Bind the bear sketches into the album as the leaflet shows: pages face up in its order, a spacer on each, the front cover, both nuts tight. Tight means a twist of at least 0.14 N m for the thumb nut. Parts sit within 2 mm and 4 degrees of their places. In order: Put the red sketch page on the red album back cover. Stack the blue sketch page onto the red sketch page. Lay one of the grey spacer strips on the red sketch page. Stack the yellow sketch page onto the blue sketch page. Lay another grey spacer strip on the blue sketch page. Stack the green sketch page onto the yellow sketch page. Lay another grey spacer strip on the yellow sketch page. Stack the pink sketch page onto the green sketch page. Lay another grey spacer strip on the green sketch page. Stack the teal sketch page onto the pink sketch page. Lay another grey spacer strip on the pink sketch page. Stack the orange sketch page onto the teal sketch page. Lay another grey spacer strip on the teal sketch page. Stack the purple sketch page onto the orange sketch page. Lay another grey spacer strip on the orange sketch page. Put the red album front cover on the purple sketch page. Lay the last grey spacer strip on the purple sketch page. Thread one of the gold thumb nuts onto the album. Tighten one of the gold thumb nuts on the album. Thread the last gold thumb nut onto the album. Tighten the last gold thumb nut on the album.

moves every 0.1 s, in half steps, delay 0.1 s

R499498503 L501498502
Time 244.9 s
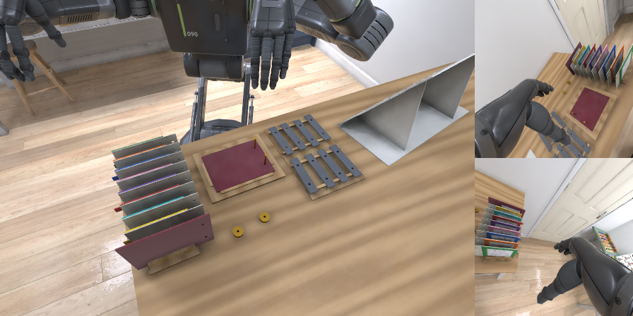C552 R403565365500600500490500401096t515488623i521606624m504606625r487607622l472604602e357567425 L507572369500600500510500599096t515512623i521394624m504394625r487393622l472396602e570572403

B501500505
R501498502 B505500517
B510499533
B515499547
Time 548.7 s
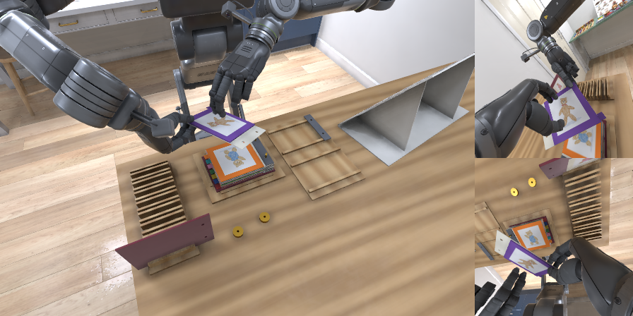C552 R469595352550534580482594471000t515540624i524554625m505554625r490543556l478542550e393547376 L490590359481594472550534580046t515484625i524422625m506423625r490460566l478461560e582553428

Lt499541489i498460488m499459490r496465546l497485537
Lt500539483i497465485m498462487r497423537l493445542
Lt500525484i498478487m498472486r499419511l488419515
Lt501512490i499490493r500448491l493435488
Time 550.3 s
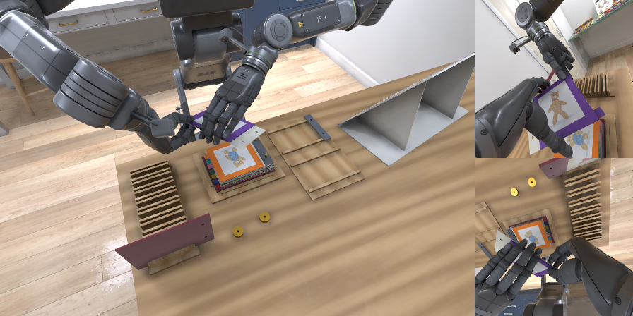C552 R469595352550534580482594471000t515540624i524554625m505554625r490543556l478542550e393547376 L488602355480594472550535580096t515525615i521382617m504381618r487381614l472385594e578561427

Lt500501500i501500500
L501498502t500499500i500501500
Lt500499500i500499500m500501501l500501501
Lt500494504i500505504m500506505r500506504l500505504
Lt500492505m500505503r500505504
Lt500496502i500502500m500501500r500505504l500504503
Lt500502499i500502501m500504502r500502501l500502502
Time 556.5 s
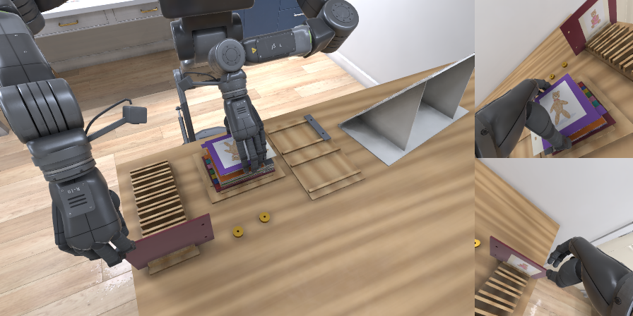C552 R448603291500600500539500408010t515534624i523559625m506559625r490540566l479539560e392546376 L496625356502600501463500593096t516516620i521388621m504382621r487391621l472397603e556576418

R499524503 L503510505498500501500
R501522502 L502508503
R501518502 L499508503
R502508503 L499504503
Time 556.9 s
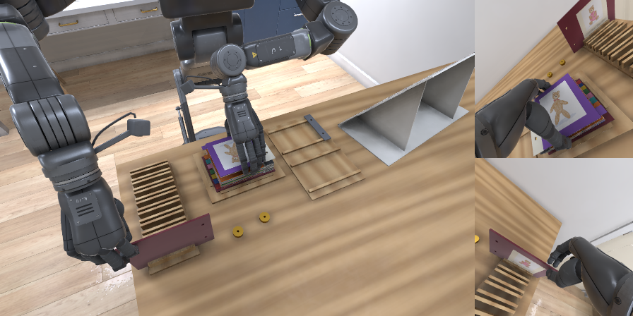C552 R448609290500600500539500408010t515534624i523559625m506559625r490540566l479539560e393548376 L496628357501600500464500593096t516516620i521388621m504382621r487391621l472397603e556577419

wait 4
L501498502
R502496503
hold
hold
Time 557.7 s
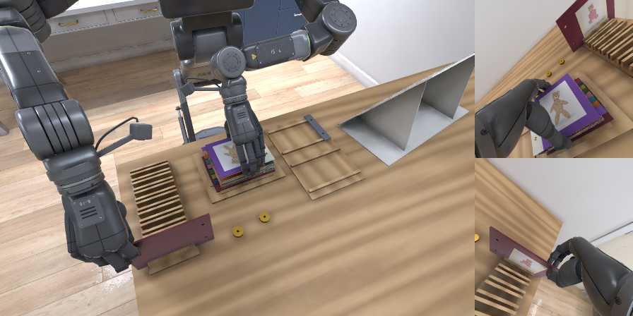C552 R448610291500600500539500408010t515534624i523559625m506559625r490540566l479539560e393548376 L496628357501600500464500593096t516516620i521388621m504382621r487391621l472397603e556577419

hold
L501500502
L501502502
L501506502
L501506502e501496497
L502502503
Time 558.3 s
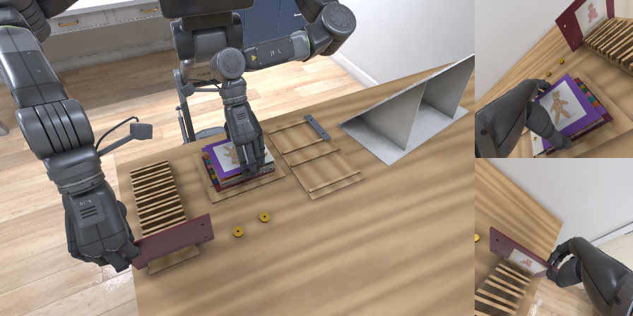C552 R448610291500600500539500408010t515534624i523559625m506559625r490540566l479539560e393548376 L496630357501600500464500593096t516516620i521388621m504382621r487391621l472397603e556577419

hold
hold
hold
Rt500505500i500496500m500495500
hold
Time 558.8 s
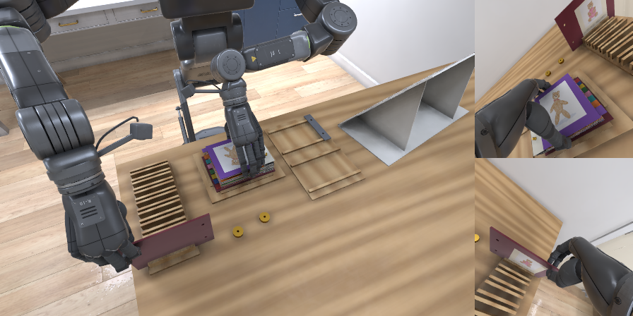C552 R448610291500600500539500408008t515535624i523558625m506558626r490540566l479539560e393548376 L496630357501600500464500593096t516516620i521388621m504382621r487391621l472397603e556577419

Rt500505500i500496500m500494500
Rt500505500i500496500m500495500
Rt500500499i500496500m500500499
Rt500506498i500499499m500496498
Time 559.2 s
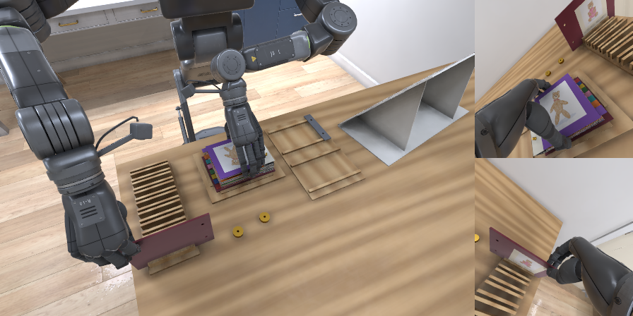C552 R448610291500600500539500408002t515537625i524554626m506554626r490540566l479539560e393548376 L496630357501600500464500593096t516516620i521388621m504382621r487391621l472397603e556577419

Rt501516494i499495497m499492496r500500498l500500498
Rt503525490i498491496m499488494r500500497l501500497
Rt503526488i497489495m499487493r500500497
R502484503t503525489r500500497l501501497 Lt500498500i500503501r500501500
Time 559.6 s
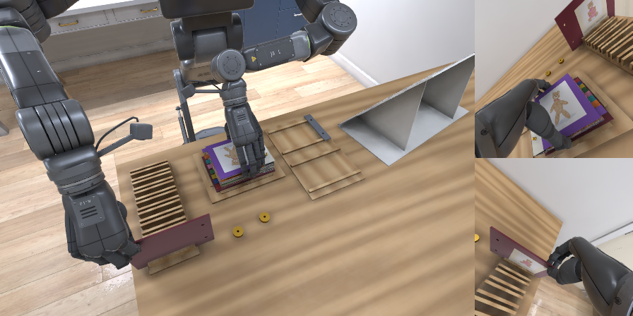C552 R448610291500600500539500408000t516540624i524553625m508553625r490540563l479539557e393548376 L496630357501600500464500593096t516516620i521388621m504382621r487391621l472397603e556577419

R502462503r500500497 Lt500499500i500500501r500500501
R501436502r500500497l500500498 Lt500501499i500499499m500499499r500499500l500499499
R501412502r500500497l500500498 L501496502t500502499i500499499m500498499r500499499l500498499
R502394503 Lt498503499i500499498m500497498r500498498l500497498
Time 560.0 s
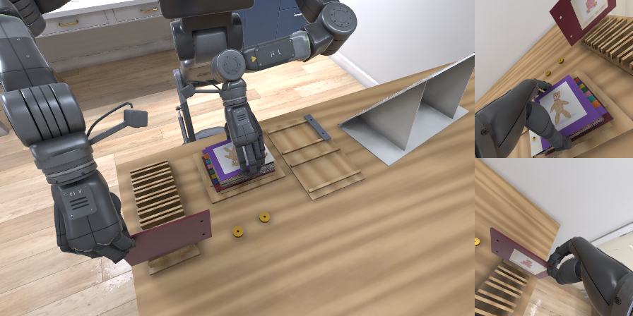C552 R448598290500600500539500408000t516540624i523553625m509553625r490540560l479540554e392543376 L496630357501600500464500593096t516518619i521387621m504381620r487390621l472395602e556577419

R502388503r500501497l500501498e501450502 Lt500503499i500495497m500497498r500497498l500497498
R502396503e504452502 L502490503t504509495i500489491m500494494r500490493l501492494
R502422503e507466500 L502474503t501509495i500489492m500496495l499486489
R502450503i498490496m496487493r500501499l500501499e506482501 L501464502t498506496i500491493m500499497r500492494
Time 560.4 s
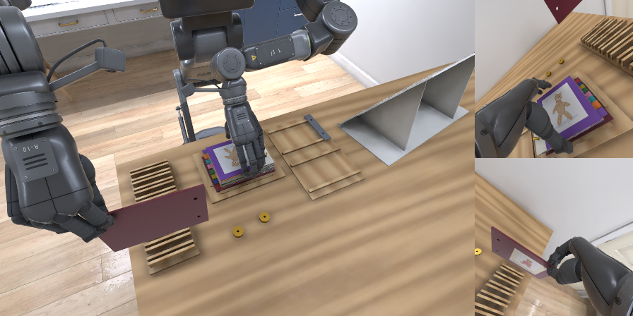C552 R448578291500600500539500408000t516540624i523553625m509553625r490541557l478541552e392534376 L496627357501600500464500593096t518526615i521379615m504375615r487381614l472387596e557576419

Re504494500 L501464502t497503498i500498498l499494494
L501470502i500501500m500501500
Rr499502499 Lm500501500
hold
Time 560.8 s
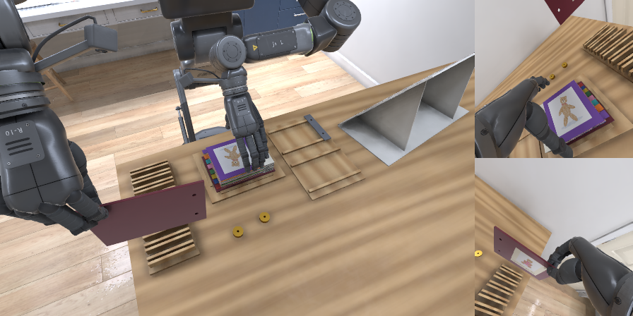C552 R448576291500600500539500408000t516540624i523554625m508552625r490542556l478542551e392533376 L496622357501600500464500593096t515529613i521378614m504377614r487377611l472383593e557574418

L501498502
hold
L500508500
L502526499
L505538497
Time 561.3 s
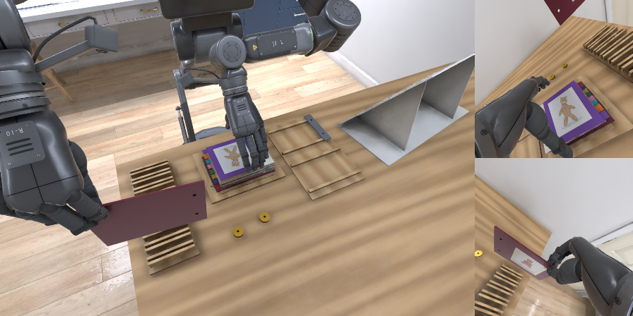C552 R448576291500600500539500408000t516540624i523554625m508552625r490543556l478542551e392533376 L496624357501600500464500593096t515529613i521378614m504377614r487377611l472383593e557575418

L505540497
L504530495
L502514496
L504500495
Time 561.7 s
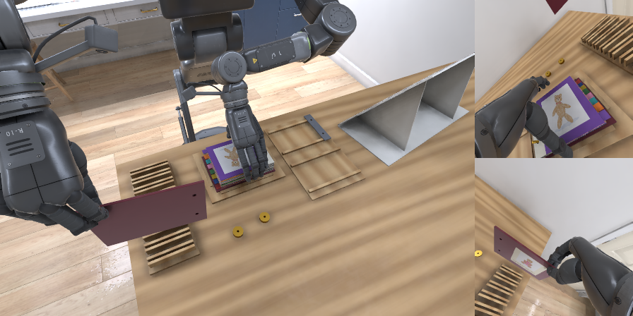C552 R448576291500600500539500408000t516540624i523554625m508552625r490543556l478542551e392533376 L497631355501600501464500593096t515529613i521378614m504377614r487377611l472383593e556578419

hold
L503498498
hold
L500496504
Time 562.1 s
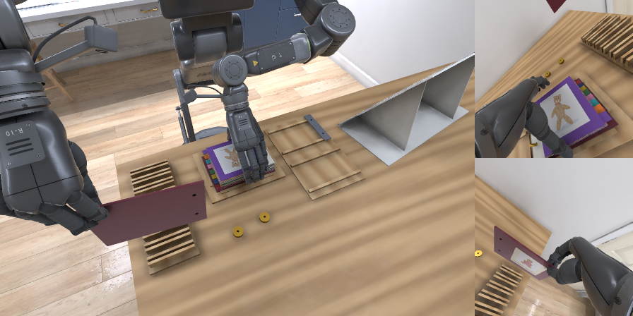C552 R448576291500600500539500408000t516540624i523554625m508552625r490543556l478542551e392533376 L497631354501600500464500593096t515529613i521378614m504377614r487377611l472383593e556578419

L500494507
L499484510
L497468511
L497458511e505478492
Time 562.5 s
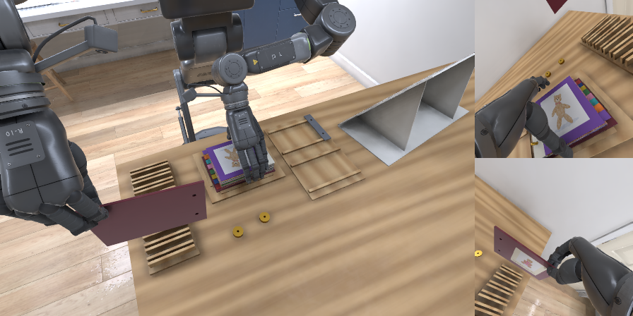C552 R448576290500600500539500408000t516540624i523554625m508552625r490543556l478542551e392533376 L497629355501600500464500593096t515529613i521378614m504377614r487377611l472383593e556577419

L497458511
L498468508
hold
hold
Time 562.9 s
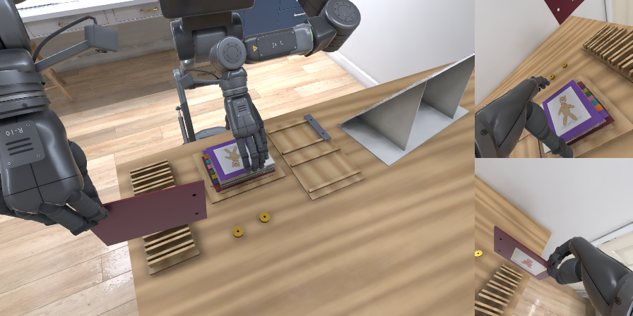C552 R448576291500600500539500408000t516540624i523554625m508552625r490543556l478542551e392533376 L496622357501600500464500593096t515529613i521378614m504377614r487377611l472383593e557574418

L501498502
hold
Li500501500
Lt500496503i501505504m500503502r500508503l499499499
Lt501491506i502511508m501508506r500543504l501519511
Lt501487508i502513509m502513509r502574481l504557508
